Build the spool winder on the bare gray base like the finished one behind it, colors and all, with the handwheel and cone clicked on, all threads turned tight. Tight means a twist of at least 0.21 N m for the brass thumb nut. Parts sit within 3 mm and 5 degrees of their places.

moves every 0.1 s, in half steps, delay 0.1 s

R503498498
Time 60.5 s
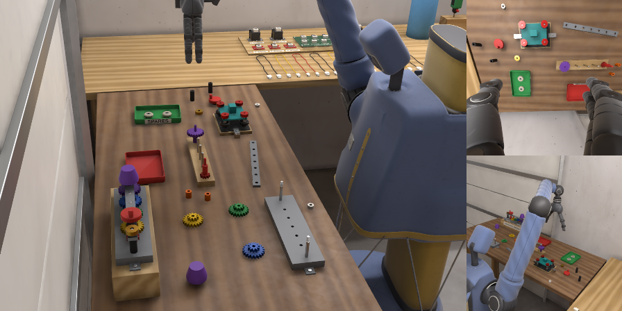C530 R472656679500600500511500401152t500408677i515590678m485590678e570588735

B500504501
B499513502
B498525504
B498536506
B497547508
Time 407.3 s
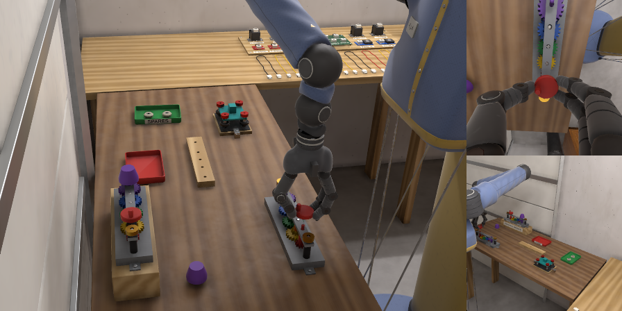C530 R547701526501600500598499520034t500473675i515530678m485529678e502569614

hold
hold
R503496501
hold
hold
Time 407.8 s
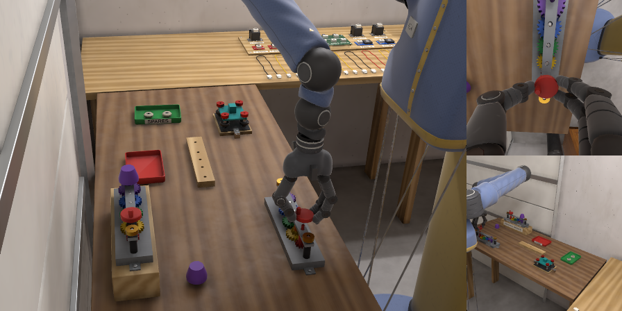C530 R547702526501600500598499521034t500473676i515530678m485529678e502570614

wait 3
R503500501
hold
R503500501
hold
hold
R502498499501500497500
R501500497502500496500
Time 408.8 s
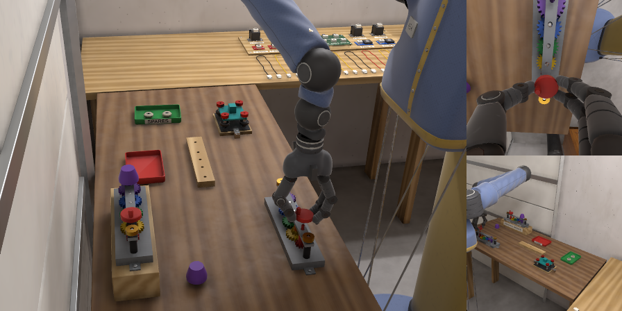C530 R547702527501600500598499521034t500473676i515530678m485529678e502571614

R499504498
R502506499
R503504501
R503504501
R503504501
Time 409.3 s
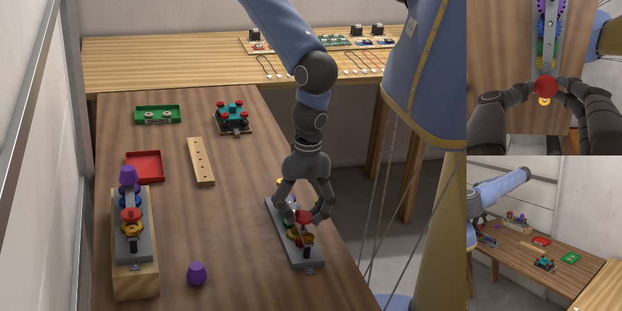C530 R547704526503600500598497521034t500473676i515530678m485529678e501572614

R502504499
R502506499
R502506499
hold
hold
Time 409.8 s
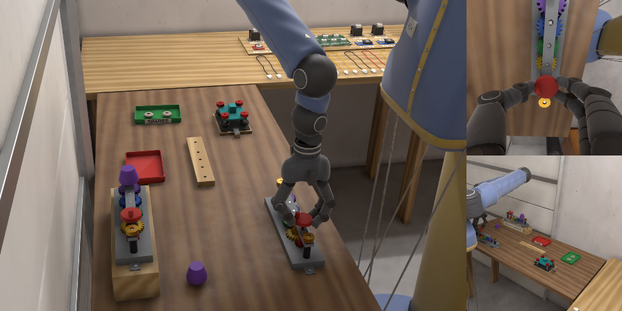C530 R547705526503600500598497520034t500473676i515530678m485529678e501573614

hold
R504502499
R504506499
R503508498
R502506499
R502508499
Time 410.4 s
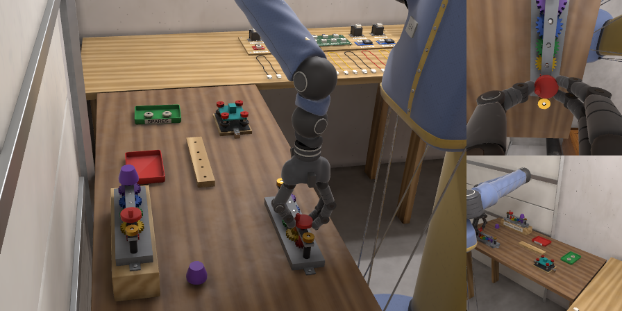C530 R547707526503600500598497520034t500473676i515530678m485529678e501574614

R502510499
R503514501
R503518501
R502524499t500539481i500468488m500468488
R502528499
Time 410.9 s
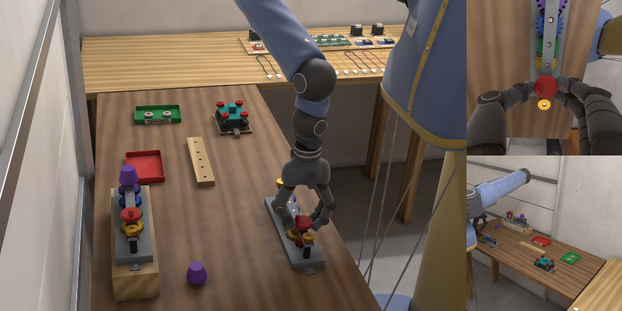C530 R547707526503600500598497521034t500473675i515530677m485528677e501575614

R503528501
R503530501500502500500
hold
hold
R503520501
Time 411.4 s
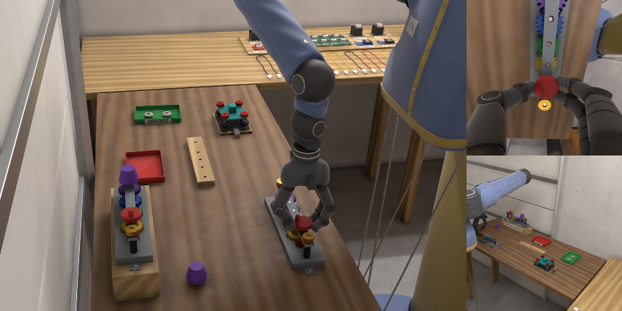C530 R547708526503600500598497520034t500473675i515530677m485529677e501576614

R503512501
R503504501
R503498501
R503494501
R503492501
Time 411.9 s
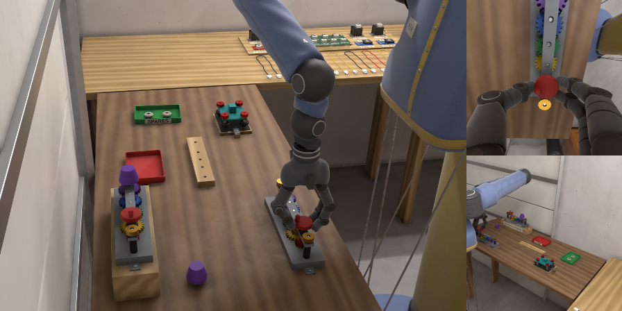C530 R547708526503600500598497520034t500473675i515530677m485529678e501576614

R503492501
R503492501
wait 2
Rt500521492i500483495m500483495
Rt500500499i500499500m500499500
Rt500499500i500501500m500501500
Rt500498500i500503500m500503500
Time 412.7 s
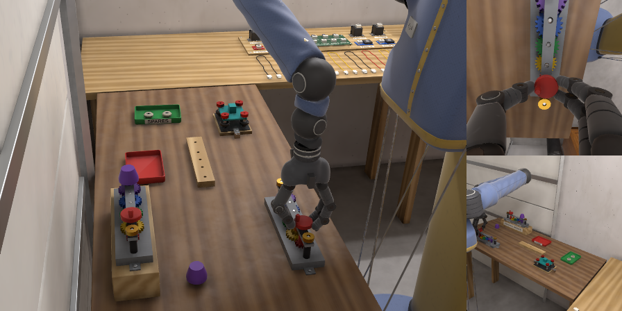C530 R547707526503600500598497520037t500471676i515531678m485530678e501575614

Rt500498500i500504500m500504500
Rt500491500i500508500m500508500
Rt500482500i500516500m500516499
Ri500512500m500513500
Ri500507500
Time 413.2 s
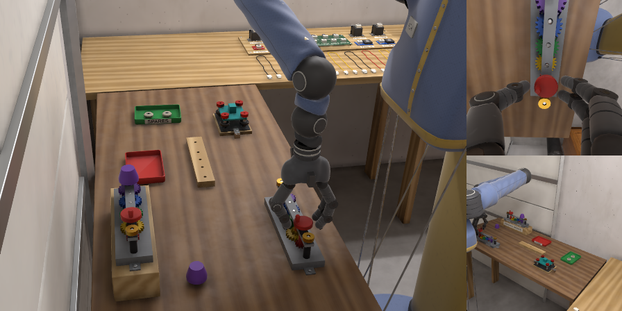C530 R547706526503600500598497520062t500458676i515543678m485542678e501575614

hold
Rt500499501
hold
R503488498
R503472498e502478503
R490454495500502500500
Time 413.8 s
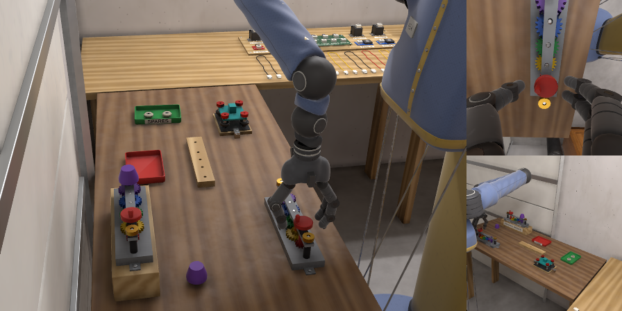C530 R547706526503600500598497520073t500452677i515547678m485547678e501574614

R469442485500510500500
R437454469500518500500
R407482456501526502500
R390512448501532502500e501518487
R388530446499534503500e501532480
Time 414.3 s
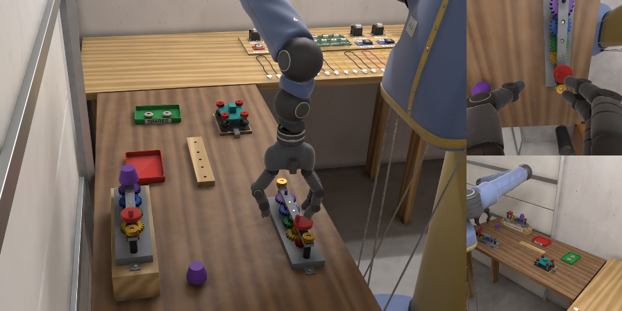C530 R537695522503600500599497510073t500452677i515547678m485547678e501568616

R390538448499534503500e503542472
R391542450501534504500e506550465
R393542450499534506500e510550457
R400538453499532506500e514548455
R413534459499528506500e515544457
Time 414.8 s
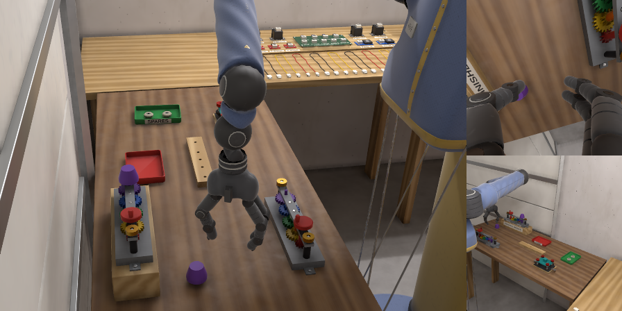C530 R506705508502600501598498479073t500452677i515547678m485547678e503579608

R428532466499522506500e516540459
R451528477499514503500
R478528488499508503500
R494522494
hold
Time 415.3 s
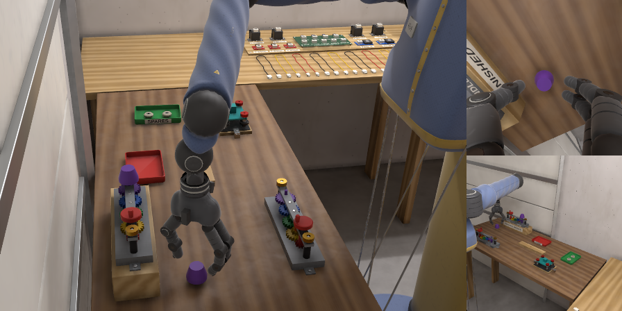C530 R486714499501600501591499459073t500452677i515547678m485547678e507588598

hold
hold
hold
R501516502t500504500i500496500m500496500
R501532502t500505500i500495500m500495500
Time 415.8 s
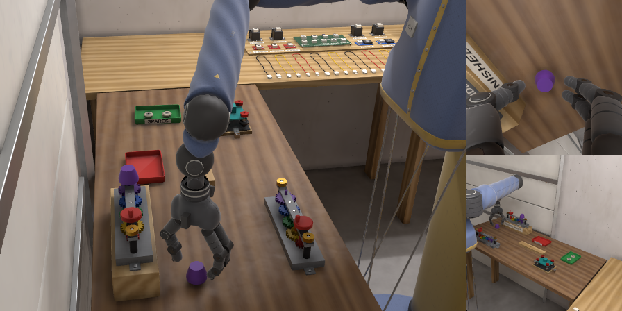C530 R486716498500600500591500458073t500452677i515547678m485547678e507589598

R503534501t500505500m500495500
R503528501t500505500i500495500m500495500
R503520501t500505500i500495500m500495500
R503512501t500505500i500495500m500495500
R504506499t500506500i500495500m500495500
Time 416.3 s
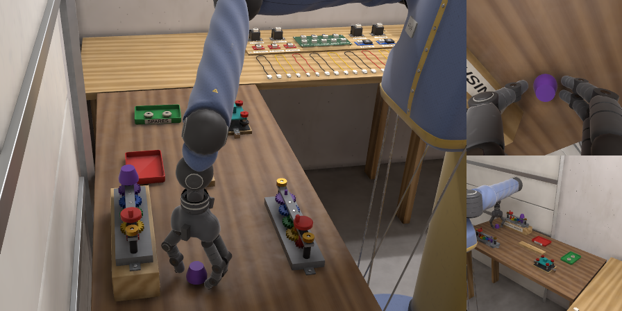C530 R485724499500600500591500458061t500458677i515541678m485541678e507595597

Rt500506500i500495500m500494500
R502498499t500506500i500495500m500494500
Rt500506500i500495500m500494500
Rt500506500i500495500m500494500
Rt500506500i500495500m500494500
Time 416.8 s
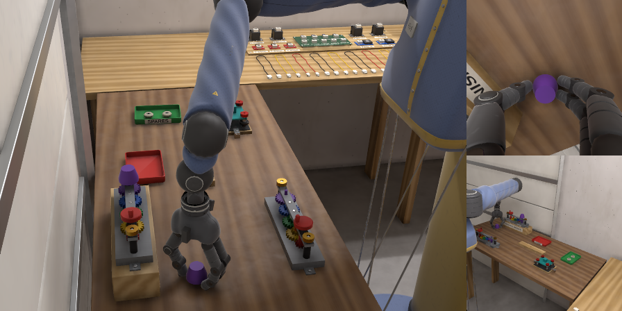C530 R485725498500600500591500458043t500467677i515533678m485532678e507595597

Rt500508498i500495499m500494499
Rt500523491i500483495m500482494
Rt500537483i500472490m500471489
Rt500541479i500468487m500467486
R503496501i500467487m500466486
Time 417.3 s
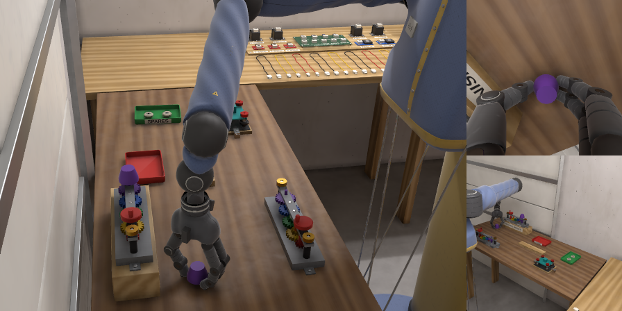C530 R485725498500600500591500458037t500471676i515531678m485530678e507595597

R503488501
R504476502
R506460506t500539481
R510446512500498500500
R527446535500492500500
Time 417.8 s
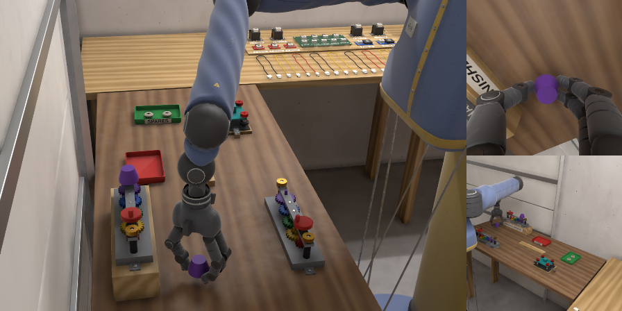C530 R486719499500600500591500459036t500472676i515531678m485530678e506592598

R550456558500484500500e474458560
R563466574499480498500e472460571
R566474579501478497500e475464571
R567478581501478497500
R567480578501478497500
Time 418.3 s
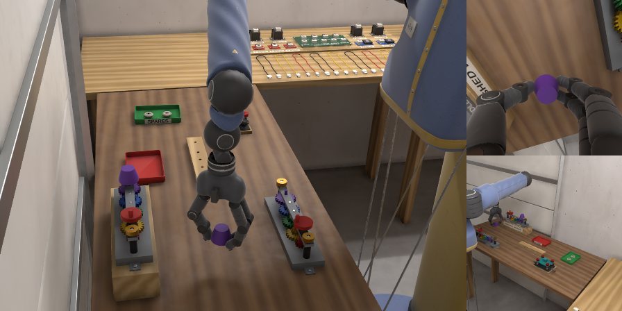C530 R498710514499600499596500472036t500472676i515531678m485530678e500580615

R569480577501478497500
R569482577503476498500
R570482578503476498500e490476554
R569480577501478497500e491474559
R567480578501478497500
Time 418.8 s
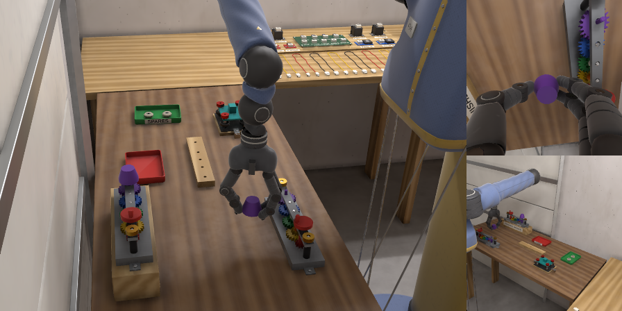C530 R518705538500600499600500495036t500472676i515531678m485530678e496573632

R567480578503478498500
R568482575503478498500
R563484571502478499500
R555490562501482497500e499488539
R543498548502486496500
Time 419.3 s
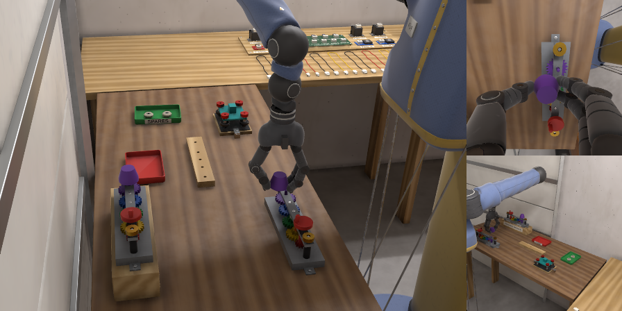C530 R535700558500600499599500515036t500472676i515531678m485530678e494567646

R527510527
R513520508502498499500
R504514499
R502504499
hold
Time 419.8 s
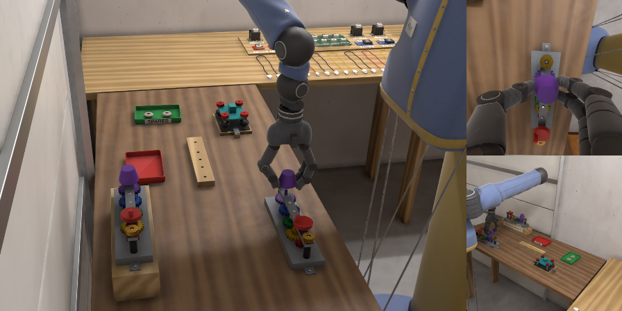C530 R540703564501600500598499520036t500472676i515531678m485530678e494568649

hold
hold
R503498498
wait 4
R500498500
R499500498502500499500
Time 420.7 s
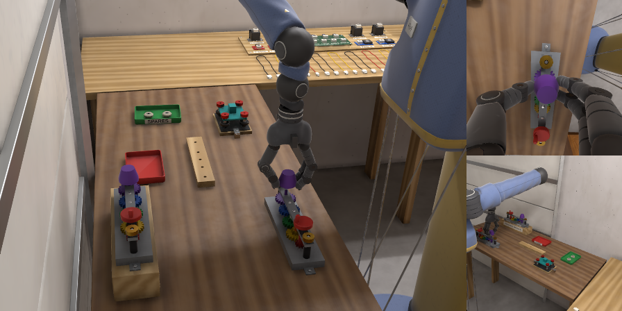C530 R540703564502600500598498520036t500472676i515531678m485530678e494568649

R499504498
R501506497
R503506498
R504504499
R503506501
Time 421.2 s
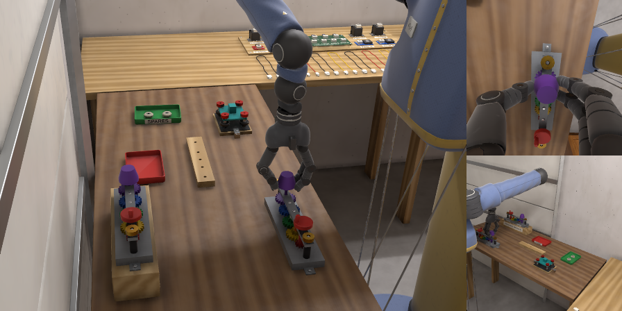C530 R539704564502600500598498520036t500472676i515531678m485530678e494569649

R502506499
hold
hold
hold
hold
R503502498
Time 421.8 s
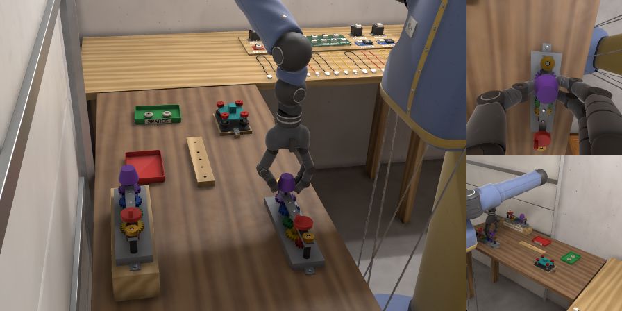C530 R539706564502600500598498520036t500472676i515531678m485530678e493571649

R503506498
R502506499
R502506499
R502508499
R502510499
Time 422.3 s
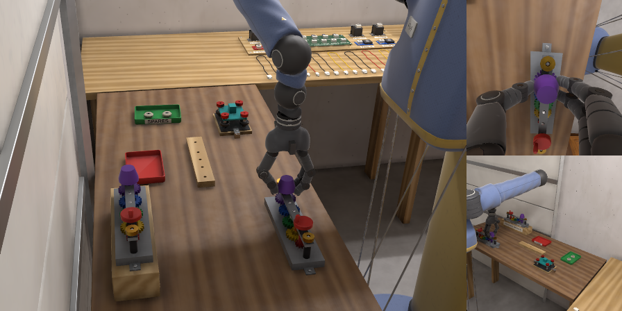C530 R539707564502600500598498520036t500472676i515531678m485530678e493572648

R502514499
R503518501
R503522501
R503526501
R503528501
